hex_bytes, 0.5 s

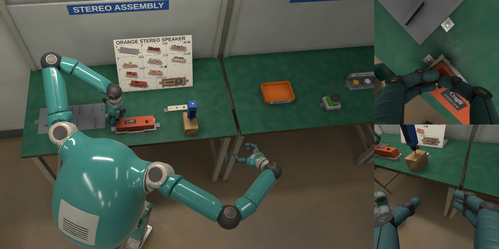R 340 1463 737, -42 58 69, 85 0 52, 62, tips 0 -40 145, 12 39 147, -12 39 147. L -286 1527 927, -5 100 -7, 60 9 79, 0, tips 0 9 129, 12 -4 128, -12 -8 131. Base. Camera 1591, 4 86 51, 100 -5 0

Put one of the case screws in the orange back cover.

80080080080080080081E8008008008008008008008008007F782C7E6800800800FFF800800800800800800800800800800800800
